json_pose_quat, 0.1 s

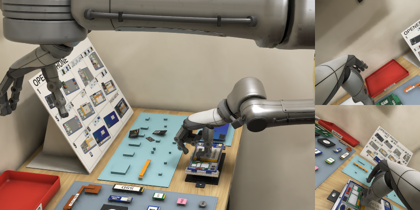R 405 -356 53, 19 0 -98, 98 -9 19, 9, tips 17 33 122, 18 69 124, 7 47 80, -11 44 71. L 673 -26 310, 0 0 -100, -100 0 0, 104, tips 9 10 133, 25 -112 135, 6 -113 135, -11 -113 131. Base. Camera 195 876 736, 22 -89 -39, -97 -23 -2
{"right": {"position": [0.405, -0.356, 0.053], "rotation": [0.064, 0.737, 0.670, 0.069], "gripper": 0.009, "thumb": [0.017, 0.033, 0.122], "index": [0.018, 0.069, 0.124], "middle": [0.007, 0.047, 0.080], "ring": [-0.011, 0.044, 0.071]}, "left": {"position": [0.673, -0.026, 0.310], "rotation": [0.000, -0.707, 0.707, 0.002], "gripper": 0.104, "thumb": [0.009, 0.010, 0.133], "index": [0.025, -0.112, 0.135], "middle": [0.006, -0.113, 0.135], "ring": [-0.011, -0.113, 0.131]}, "base": [0.000, 0.000, 0.000]}

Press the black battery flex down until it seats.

{"right": {"position": [0.407, -0.350, 0.053], "rotation": [0.067, 0.736, 0.670, 0.064], "middle": [0.006, 0.047, 0.080]}}
